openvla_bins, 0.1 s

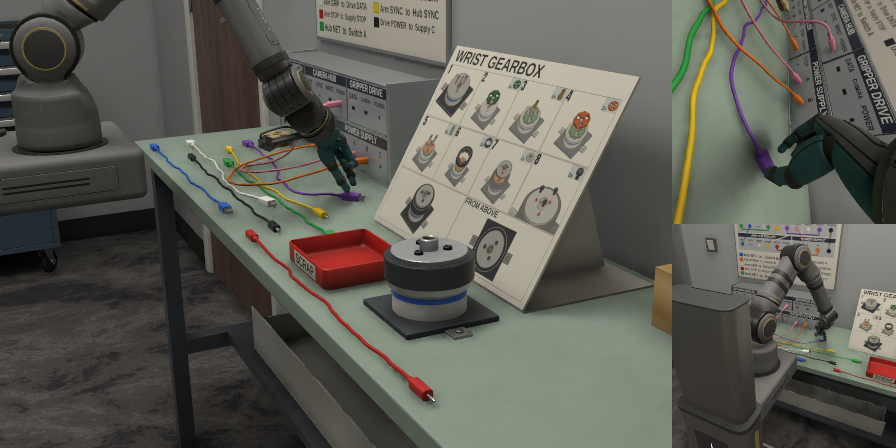R 22 -71 1553, 40 89 19, 32 -33 89, 14, tips 13 21 105, 13 57 105, 5 36 63. Base. Camera 1224, -4 -95 -30

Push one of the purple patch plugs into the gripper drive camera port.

128 131 129 128 129 128 43 128 128 128 128 128 128 128 128 128 128 128 128
